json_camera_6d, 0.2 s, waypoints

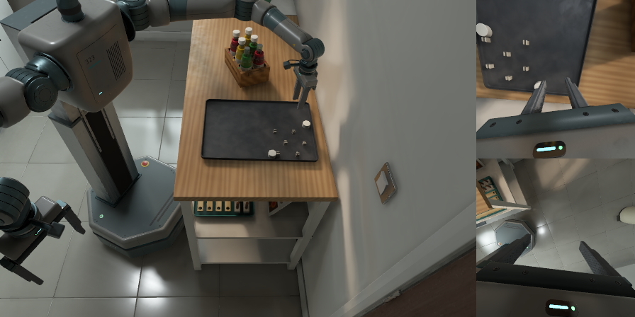R -432 229 794, -4 59 80, -45 71 -54, 128. L 258 -244 1415, -5 59 80, -25 -79 56, 49. Base. Camera 1941, 4 -59 -80
{"right": {"position": [-0.432, 0.229, 0.794], "rotation": [0.894, 0.380, -0.236, -0.446, 0.711, -0.545], "gripper": 0.128}, "left": {"position": [0.258, -0.244, 1.415], "rotation": [-0.967, 0.171, -0.186, -0.248, -0.787, 0.565], "gripper": 0.049}, "base": [0.000, 0.000, 0.000]}

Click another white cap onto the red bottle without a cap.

{"right": {"position": [-0.432, 0.229, 0.794], "rotation": [0.894, 0.379, -0.237, -0.446, 0.711, -0.544], "gripper": 0.128}, "left": {"position": [0.293, -0.191, 1.416], "rotation": [-0.972, 0.166, -0.164, -0.231, -0.786, 0.573], "gripper": 0.049}, "base": [0.000, 0.000, 0.000]}
